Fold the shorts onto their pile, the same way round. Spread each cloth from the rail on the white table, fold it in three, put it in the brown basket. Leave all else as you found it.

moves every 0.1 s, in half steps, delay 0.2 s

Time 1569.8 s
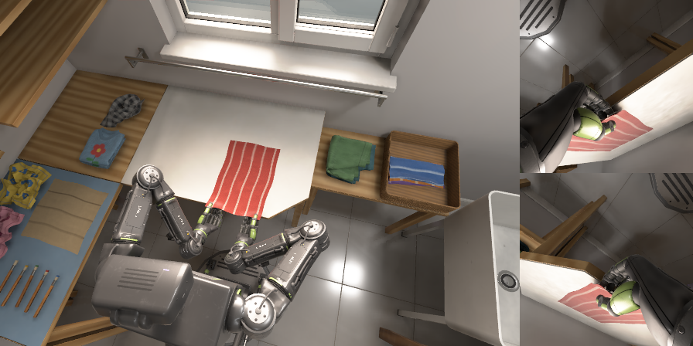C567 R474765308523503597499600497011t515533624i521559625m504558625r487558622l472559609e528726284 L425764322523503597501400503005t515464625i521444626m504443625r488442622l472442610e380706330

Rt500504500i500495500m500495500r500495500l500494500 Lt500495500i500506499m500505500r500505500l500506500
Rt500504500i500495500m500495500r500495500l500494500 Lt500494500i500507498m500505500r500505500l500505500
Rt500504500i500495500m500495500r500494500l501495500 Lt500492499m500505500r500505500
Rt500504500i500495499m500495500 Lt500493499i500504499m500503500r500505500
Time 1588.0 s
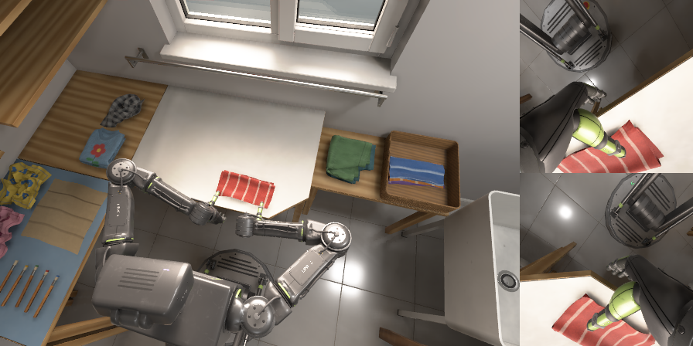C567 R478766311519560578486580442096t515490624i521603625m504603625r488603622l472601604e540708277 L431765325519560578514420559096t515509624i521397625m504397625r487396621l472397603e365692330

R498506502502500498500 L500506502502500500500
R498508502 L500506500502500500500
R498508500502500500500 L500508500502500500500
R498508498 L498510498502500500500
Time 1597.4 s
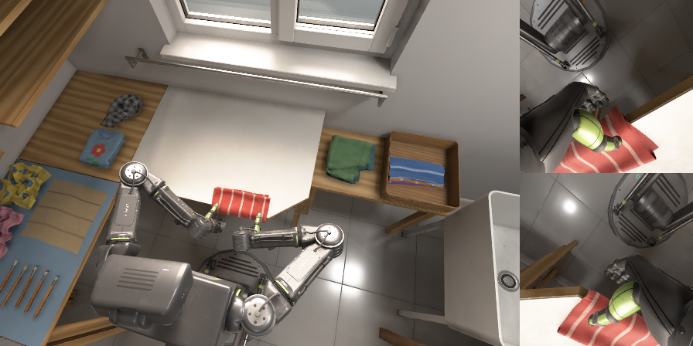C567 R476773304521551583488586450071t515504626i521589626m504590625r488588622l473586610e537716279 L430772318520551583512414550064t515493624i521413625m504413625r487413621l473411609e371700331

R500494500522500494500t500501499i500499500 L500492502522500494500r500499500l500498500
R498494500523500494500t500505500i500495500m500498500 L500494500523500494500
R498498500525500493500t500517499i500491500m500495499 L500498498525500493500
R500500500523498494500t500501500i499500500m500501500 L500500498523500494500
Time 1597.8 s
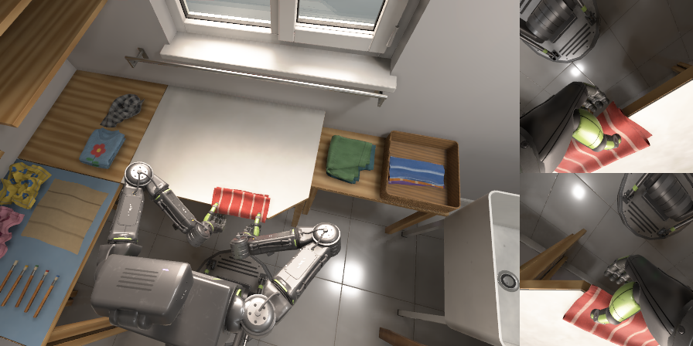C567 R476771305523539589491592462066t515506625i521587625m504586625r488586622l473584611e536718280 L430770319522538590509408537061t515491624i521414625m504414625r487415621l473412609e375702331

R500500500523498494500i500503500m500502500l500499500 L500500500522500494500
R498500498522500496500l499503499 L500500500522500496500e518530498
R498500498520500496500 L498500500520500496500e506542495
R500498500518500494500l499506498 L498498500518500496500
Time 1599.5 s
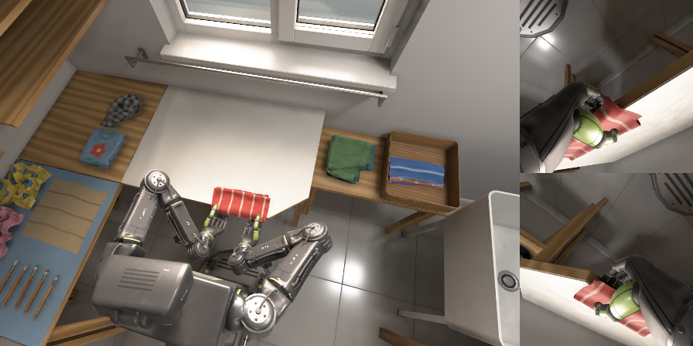C567 R476769307525503597499600497037t515520624i521572625m504573625r488573622l473579610e529726282 L430768320524503597501400503037t515479624i521427626m504427625r487427622l473425609e383714329

R498494500500502500500t500501500i500499500m501500500r500497500l500495500 L498494498t500497500l500501500
R500494498502502500500t500507499i500496500m500499500r500494500l500491500 L498494500t500496500i500503500m500501500r500503500l500503500
R500494498502502500500t500501500i500499500m500499500r500499500l500497500 Lt501485497i500509498m500504499r500505500l500504500
R498494498500502500500t500508498i500496499m500497499r500496500l500495500 L500494498t500498500i500503500m500501500r500505500l500505500
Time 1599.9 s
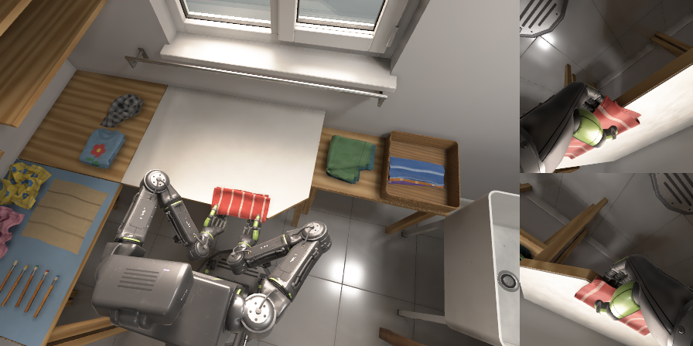C567 R476768307526503596499600497033t515522625i521570625m504570625r488569622l473572609e529727282 L430767320523503597501400503031t515476624i521430625m504430625r487430621l473428609e383714329

R498494498500502500500t500499500i500502500m500499500r500503500l500503500 L500494498t500505501i500497500r500498500l500498500
R498494498m500501500 L500492498t499509502i500495501r500496500l500496500
R500490498500502500500 L498490498
R500488500500504500500m500501500 L498488498
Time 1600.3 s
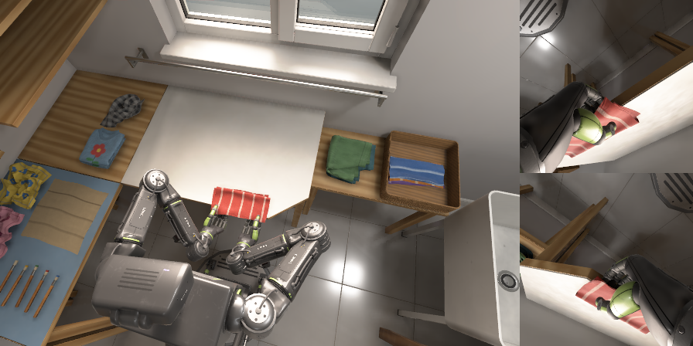C567 R476767307527503596499600497026t515527624i521568625m504568625r488567622l472569609e528727283 L430766320523503597501400503026t515473624i521433625m504431625r487433622l473431609e383713329

R498488500 L500488498
R498488498502502498500 L500490500
hold
R498496498500500500500 L498496498
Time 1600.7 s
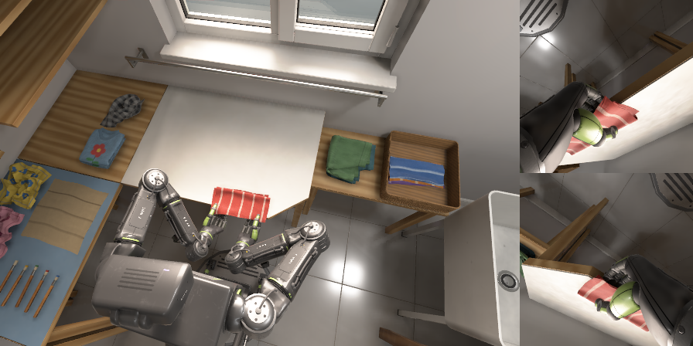C567 R476765307529503596499600497030t515524624i521569625m504570625r488570622l473572609e527726284 L430764320523504597501400503030t515476624i521431625m504431625r487430622l473428609e383712329

hold
hold
hold
hold
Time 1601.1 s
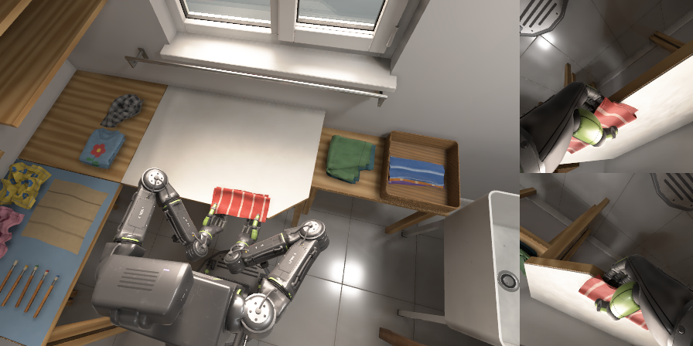C567 R476764307529502596500600498030t515524624i521569625m504570625r488570622l473572609e527726284 L430764320523503597501400503030t515476624i521431625m504431625r487430622l473428609e382712329

Rt500503500i500496500m500497500r500496500l500497500 Lt500496500i500503500m500503500r500504500l500503500
Rt500504500i500495500m500496500r500495500l500495500 Lt500494500i500505500m500505500r500505500l500505500
Ri500495500m500496500r500495500l500495500 Li500505500r500505500
Rt500504500i500495500m500496500r500495500l500495500 Lt500495500i500505500m500505500r500505500l500505500
R500498500i500495500m500496500r500495500l500495500 L500498500t500496500i500505500m500505500r500505500l500505500
R500498500500498502500t500503500i500494500m500496500r500495500l500495500 Lt500496500i500505500m500505500r500505500l500506500
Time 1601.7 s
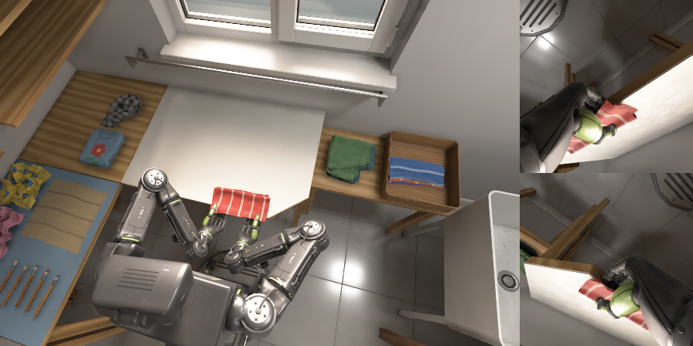C567 R476764307529502596500600498023t515528624i521565625m504566625r488565622l472567609e527726284 L430764320523503597501400503021t515471624i521435625m504435625r487435622l473432609e382712329

R500498502t499503500i500494500m500495500r500495500l500495500 L500498502t500496500i500505500m500505500r500505500l500506500
R502498504500496500500t499503500i500494500m500495500r500495500l500495500 L500498504t500496500i500505500m500505500r500505500l500506500
R502498504t500504500i500494499m500495500r500495500l500494500 L501498506t500495500i500505500m500505500r500505500l500506500
R500498504500496500500t500504500i500494499m500495500r500494500l500494500 L500498504t500495500i500506500m500505500r500505500l500506500
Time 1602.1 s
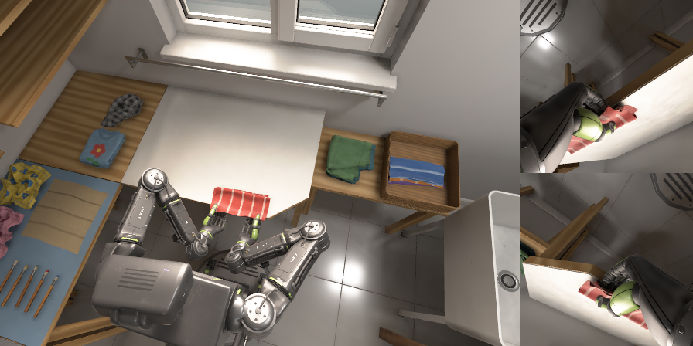C567 R476764307528503596499600498012t515532624i521557626m504560625r488558622l472560609e529725283 L431764321524503597501400503009t515466624i521442626m504442625r487442622l473440610e382711329

R500498504t500504500i500495500m500495500r500494500l500494500 L500498502t500495500i500506500m500505500r500505500l500506500
R500498502498498500500t500504500i500496500m500495500r500494500l500494500 L500498502t500495500i500506499m500505500r500505500l500506500
Rt500504500i500495499m500495500r500495499l501495500 Lt500493499i500507498m500506499r500506500
Rt500505500m500495500 Lt500494499i500504499m500502499
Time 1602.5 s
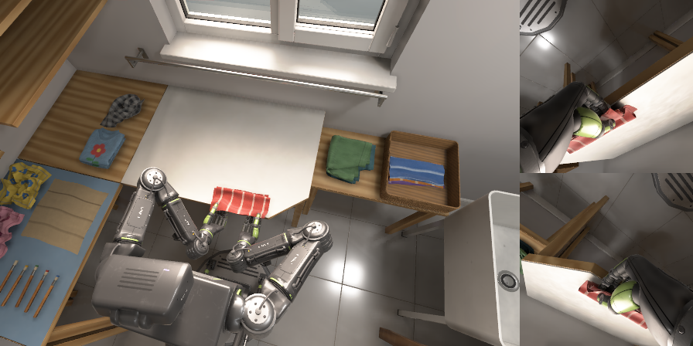C567 R477764309526503597499600497002t515536624i521552626m504554625r488551622l472553609e530724283 L431764322523503597501400503001t515462625i521446627m504447626r487448622l472447610e381711330

Rt500507500m500494500 Lt501485495i499509497m501504497
Rt500507498m500498499 Lt502476490i498515494m501507496
Rt502518494i498490496m500495497 Lt503469486i498519492m501509495
Rt503528488i498484493m501492495
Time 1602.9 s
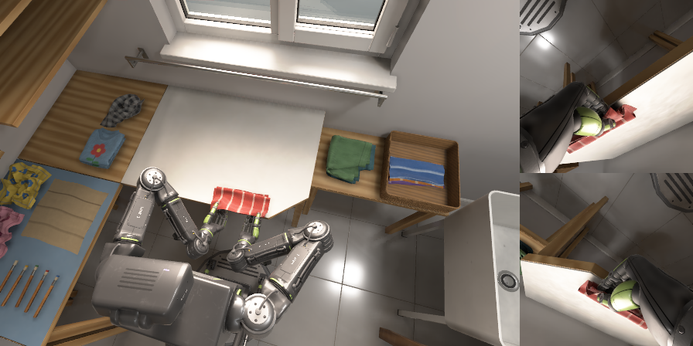C567 R477764309526504597499600497000t515536626i522551626m504550627r488548621l473549609e530724283 L431764322523503597501400503000t515462626i522447626m504448626r487453622l472451610e381711330

Rt504531487i498482492m501490495
Lt504470487
Rt505530487
hold
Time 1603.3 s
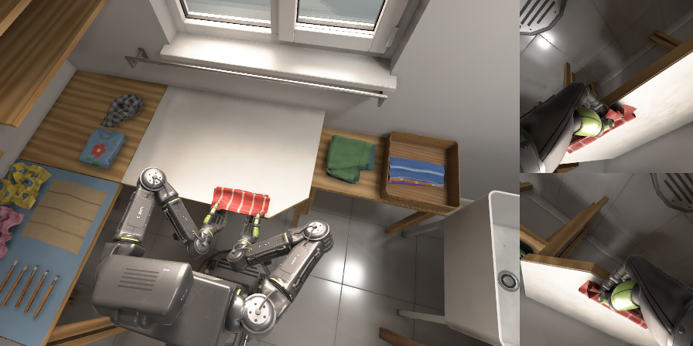C567 R477764309526504597499600497000t513537625i518551625m504551626r488547621l473549609e530724282 L431764322523503597501400503000t514462625i518447626m504448626r487453622l472451610e381711330

R500498500
R500494502 L498496502
R501490506498498500500 L498490504498502502500
R499486510496498500500 L499484508496502502500
R497482514494498501500 L501480512494500501500
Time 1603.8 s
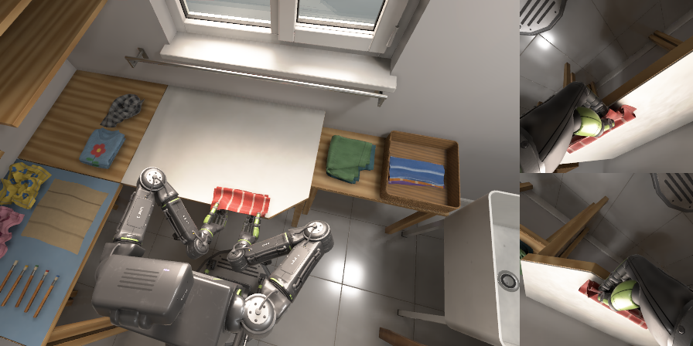C567 R477764309525504597499600496000t514537625i519550626m504550626r488547621l473549609e531723282 L431763323524504597501400504000t514462625i518447626m504448626r487453622l472451610e381710330

R498476518494498501500 L501476514492500501500
R500474518492498501500 L500472516492500503500
R500472518492498503500 L498472518492500503500
R498472518492500503500 L500472518492500501500
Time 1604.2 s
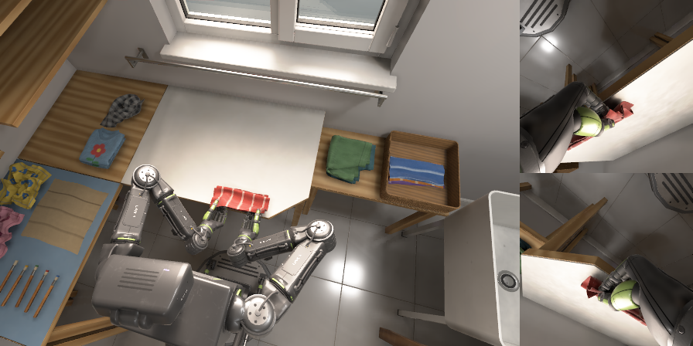C567 R477760313524508597498600492000t514537625i519550626m504550626r488547621l473549609e533717282 L431759326524509597503400509000t514462625i518447626m504448626r487453622l472451610e376704331

R498474518492500501500 L500474516494500501500
R498476516494500501500 L500478516494500503500
R499480512496500502500 L499480512496500502500
R499484508496500502500 L499484508496500500500
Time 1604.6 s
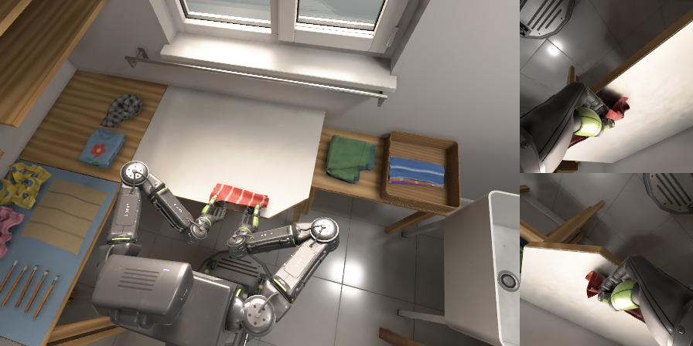C567 R477755317523515596497599486000t514537625i519550626m504550626r488547621l473549609e534712283 L431754330524515596504401514000t514462625i518447626m504448626r487453622l472451610e370698331

L498490504
R500496500
hold
hold
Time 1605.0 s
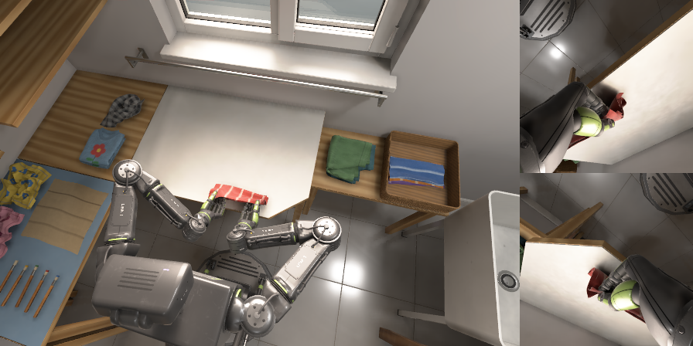C567 R477753319523517596496599483000t514537625i519550626m504550626r488547621l473549609e535710282 L431751332524517596505402517000t514462625i518447626m504448626r487453622l472451610e368696330

R498492502498500500500 L500492500
R498484504496500500500 L500486504498500500500
R499476508496500500500 L501478508494498501500
R499470512494500503500 L501472512494498501500
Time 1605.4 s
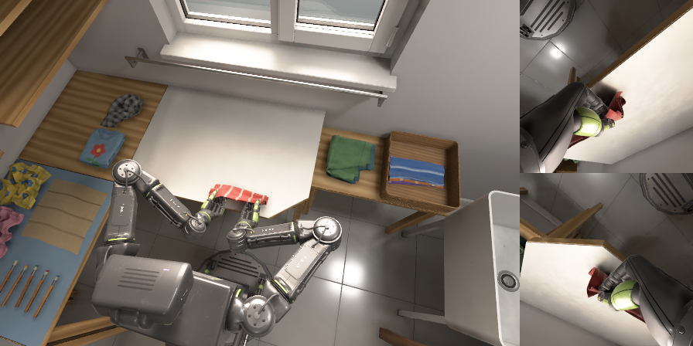C567 R477752319523519596496598482000t514537625i519550626m504551626r488547621l473549609e535709283 L431750332524518595505402517000t514462625i518447626m504448626r487453622l472451610e367694330

R502466516492500503500 L501468514494500503500
R502464518492500501500 L502466516492500503500
R502464520492500501500e502466500 L502464518492500501500
R502464520492500503500 L504464518492500501500
